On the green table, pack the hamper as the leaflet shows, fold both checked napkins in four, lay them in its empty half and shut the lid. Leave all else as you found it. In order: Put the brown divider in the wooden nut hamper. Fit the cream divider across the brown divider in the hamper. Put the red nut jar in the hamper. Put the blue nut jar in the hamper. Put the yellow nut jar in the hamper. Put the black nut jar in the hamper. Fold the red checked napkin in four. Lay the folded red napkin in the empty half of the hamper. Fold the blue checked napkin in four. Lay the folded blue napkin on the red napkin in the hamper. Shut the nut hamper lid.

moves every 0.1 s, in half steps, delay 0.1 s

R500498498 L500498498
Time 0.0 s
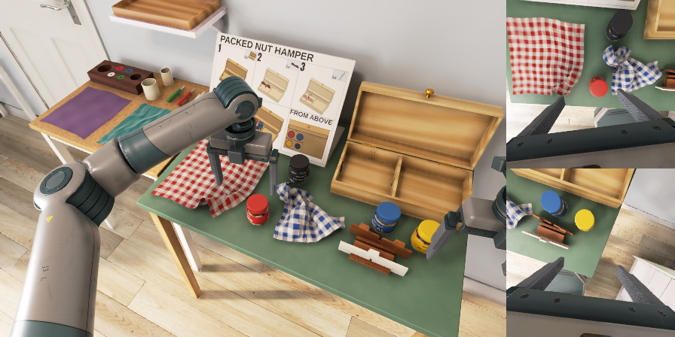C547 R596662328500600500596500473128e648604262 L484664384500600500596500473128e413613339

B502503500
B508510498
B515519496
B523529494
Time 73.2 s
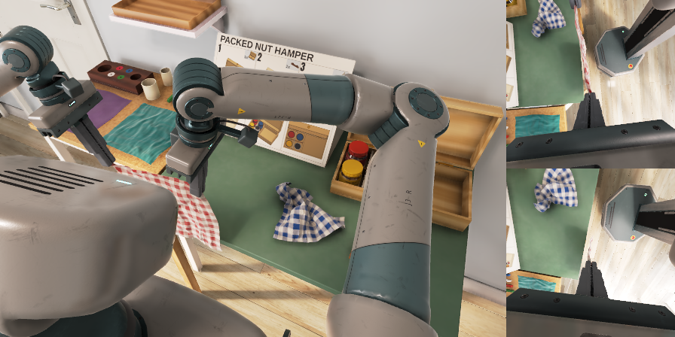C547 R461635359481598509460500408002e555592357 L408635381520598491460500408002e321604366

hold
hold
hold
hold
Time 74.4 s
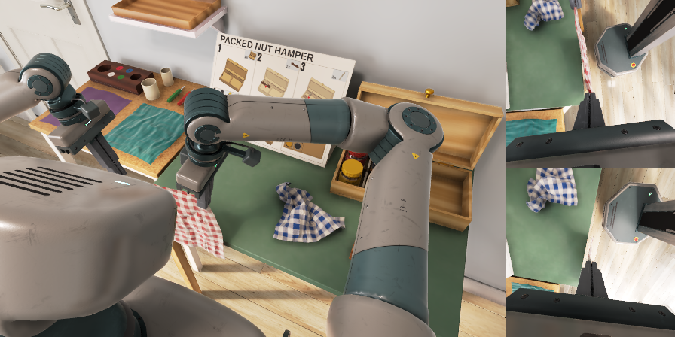C547 R462651362481598508460500408002e558604357 L410650384520598491460499408002e320609364

R550522603 L545524605
R552514609 L547514611
R553508611 L547508613
R553506611 L547506613
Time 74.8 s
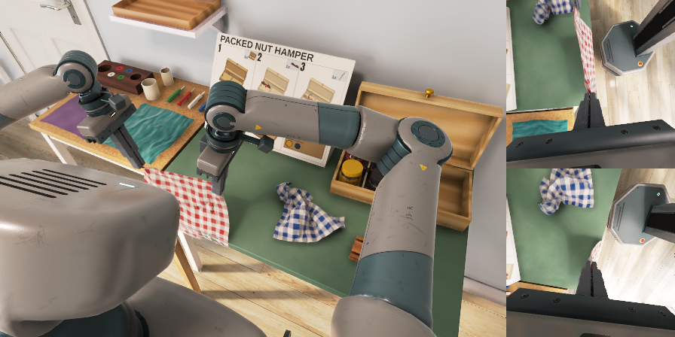C547 R469656377481598508460499408002e563609355 L416656399520598490460499408002e328612373

R555506612 L547506613
R555506610 L547506613
R555514610 L547512611
R552524607 L546522609
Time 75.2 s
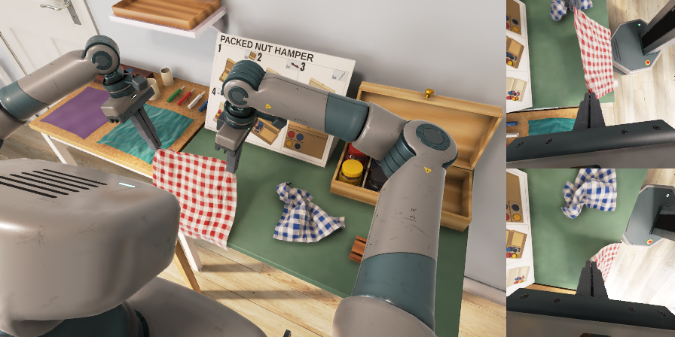C547 R476657395481598508460499408002e565610354 L424656417520598490460499408002e339614383

R550538602 L544536603
R547546594 L540548596e575514543
R540546577 L532548580
R532538559 L524540560
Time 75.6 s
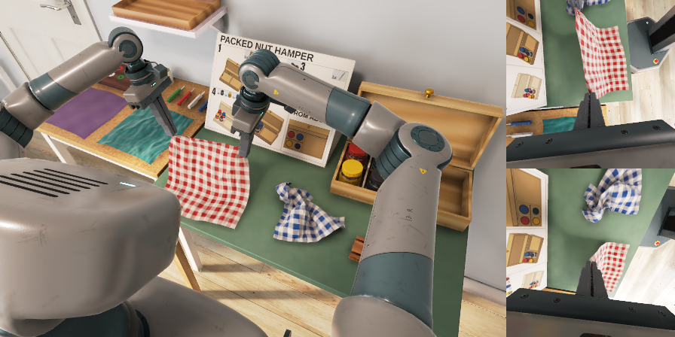C547 R483662411480598508460499408002e563612355 L431661434520597490460499408002e351616391

R521526533 L514526536
hold
hold
R504502501 L499502503
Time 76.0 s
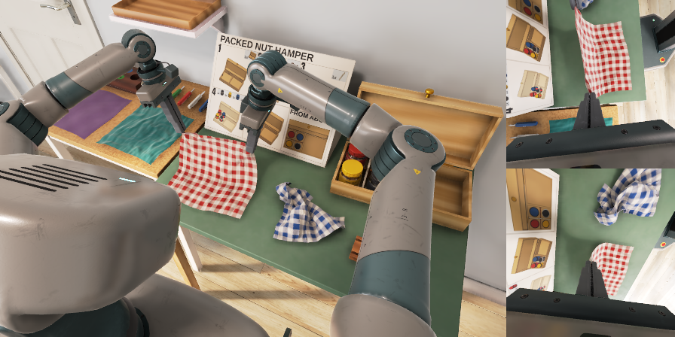C547 R487666419481598508460500408002e562614356 L435666441520598491460500408002e357617394

hold
hold
hold
hold
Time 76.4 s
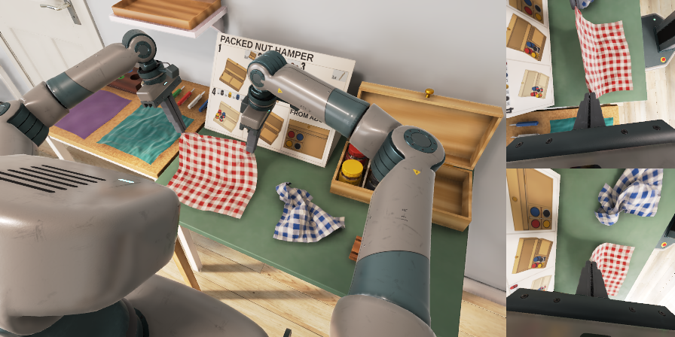C547 R487666419481598508460500408002e561614356 L435666442520598491460500408002e357617394

hold
R499506484505500496500 L493506484506498500500
R494512468513498494500 L488512468511498496500
R485520448520498491500 L480522445521498493500
R480526433527498487500 L475528428528498489500
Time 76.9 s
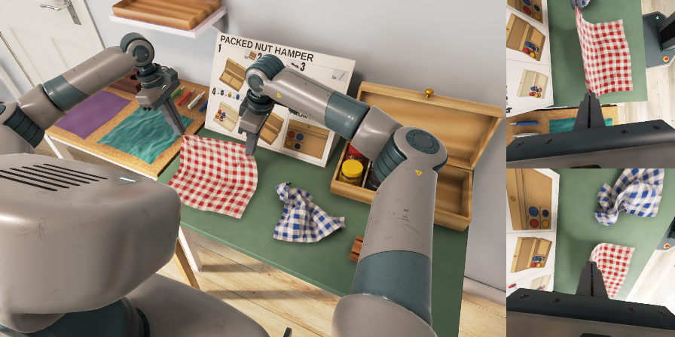C547 R486668417482598512461504408002e562614355 L434667439521598495461503408002e354618393

R475536424531498486500 L472538419532498488500
R475546422533498485500 L471544417536498486500
R475556424535500484500 L472554421536498486500
R474562426535500484500 L473560425537500484500
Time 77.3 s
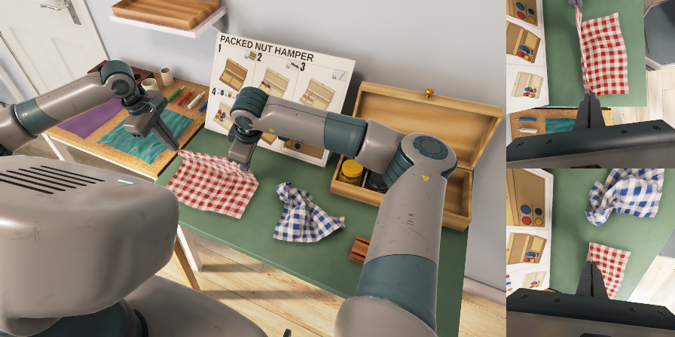C547 R482673406489595528463523410002e567616353 L430673427527595512463522410002e339621382

R475562430536500486500 L473560431535500484500
R475556437534500487500 L475558435533502485500
R480550445528500489500 L480552444528502489500
R483546453520500491500 L482548451522502491500
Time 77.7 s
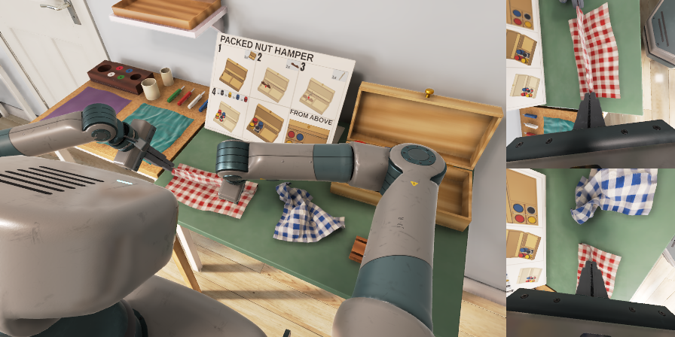C547 R478683396497589546466542416002e565623353 L425682417535589529466541416002e324623368

R486542458515500493500 L484544457517500494500
R488540462513500496500 L485542461515500495500
R488536464513500496500 L488538462513500496500
R489532468511500496500 L489532468511500496500
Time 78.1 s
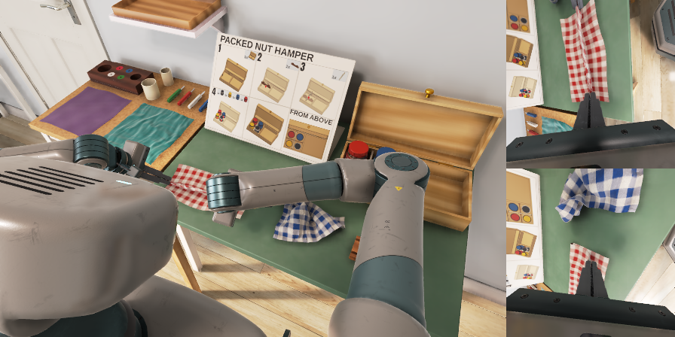C547 R476690390500584554467551420002e561629354 L423689411538584538468551420002e318623359

R493522477 L493522477
L496512487
hold
hold
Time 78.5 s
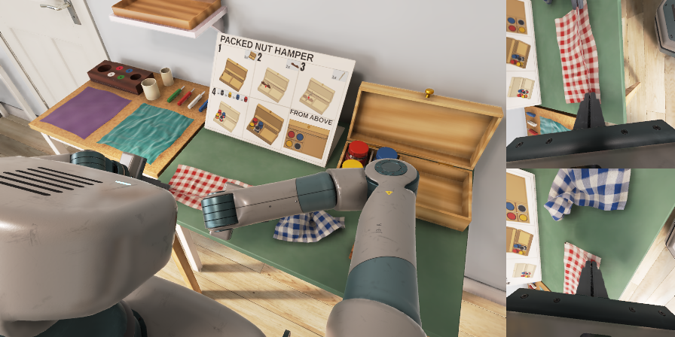C547 R474694386501582557468554422002e558633354 L422693407539582541468554422002e315624356

hold
hold
R501498497500500500512 L499498498500500500512
hold
hold
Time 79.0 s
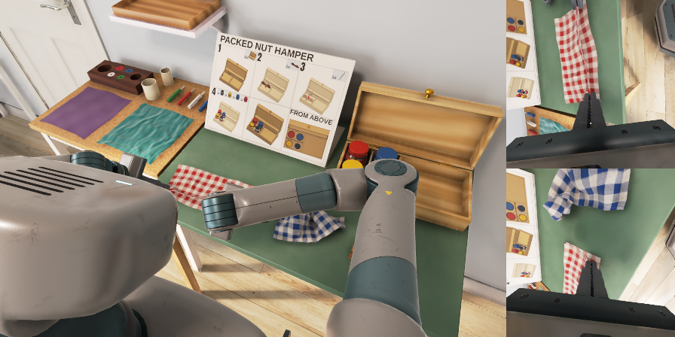C547 R474694386501582557468554422011e558633354 L422693407539582541468554422013e315623355

hold
R501494496498500501500 L500494494498500501500
R498490488492500502500 L498490488493500504500
R493482479483500506500 L494482481483500507500
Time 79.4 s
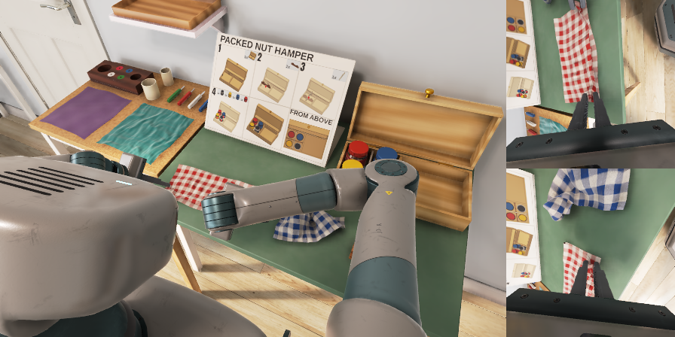C547 R474694386501582557468554422014e558633354 L422693407539582541468554422014e315623355

R490476470472500511500 L490474470472500511500
R488464468465500516500 L488464468463500516500
R491454471457500518500 L491454471457500518500
R494444481456500519500 L495444478454502519500e540486558
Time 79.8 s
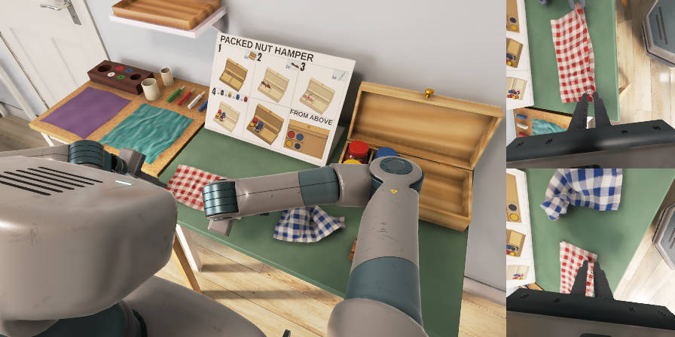C547 R473691383497589546466543416014e560631354 L420690404535589531466542416014e316622357

R496438489454500519500 L500438487454502519500e552486569
R498432494454500519500 L499430492454502519500e556490570
R499424496456500519500 L500422494456500519500e558488569
R511428494464492514500 L503428497464492514500
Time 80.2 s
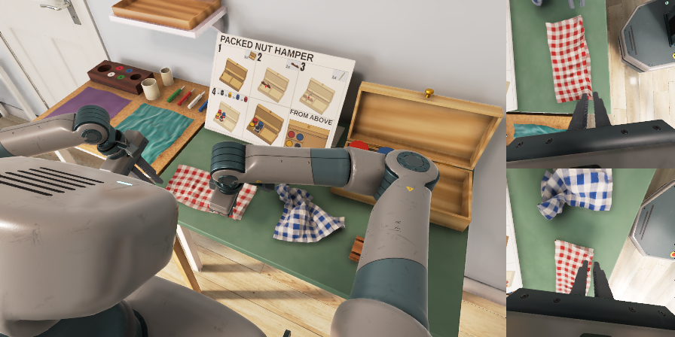C547 R472682381488596523463517409014e564626353 L419681402525596507463517409014e323620367

R532442489479480507500 L506444504476480510500
R556460486492466501500 L508464510486466509500
R575476484499458496500 L509480514492456507500
R582486482502452493500 L509492516496452508500
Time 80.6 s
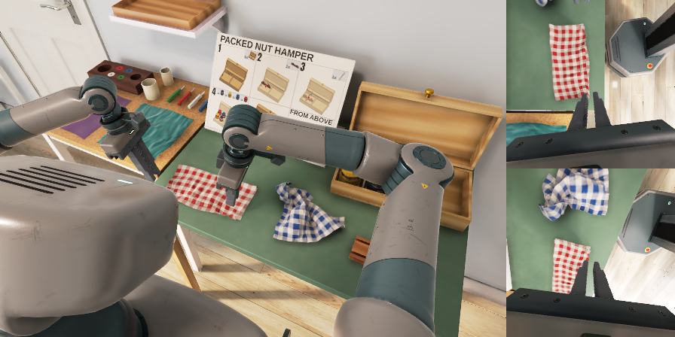C547 R476672380482598507470501405014e568621352 L419672403520598493470499405014e329618374

R585490483502450493500 L510496518496450508500
R585492483504450492500 L508498518496450508500
R585492485504450492500 L508498518496450508500
R585492483504450492500 L508498518497450505500
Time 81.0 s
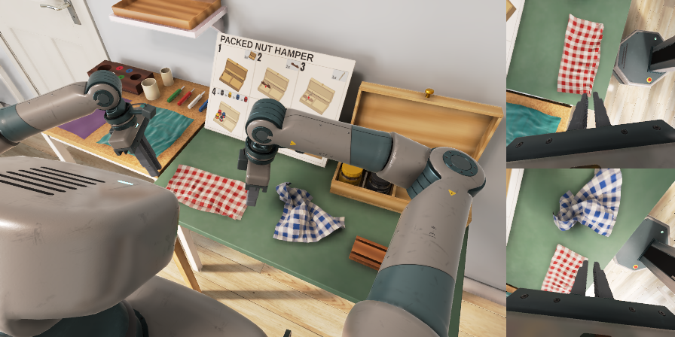C547 R489670378484599504496503400014e578619346 L421671406517598495496496400014e332618377

R585492483502450493500 L509498516497450505500
R585492483502450493500 L510498518497450505500
R585494483502450493500 L508498518496450508500
R587494484501450491500 L508500518496450508500
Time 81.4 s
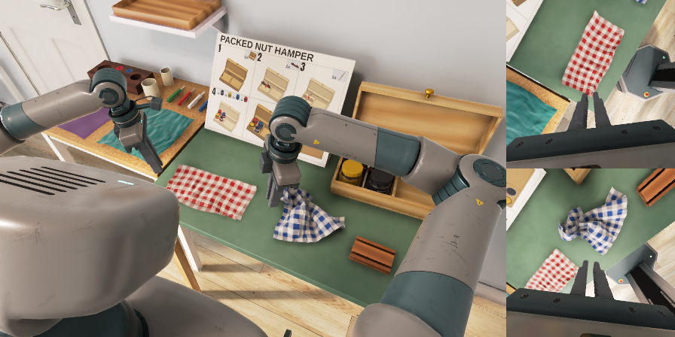C547 R502669375486599502523505403014e587618339 L422671409515599498524494403014e334619379

R587492484503450491500e548486455 L507500517496450508500
R585492485504450492500e548484453 L509500514496450508500
R585492483504448492500 L507498515496448506500
R585492485502450493500 L507500515496448506500
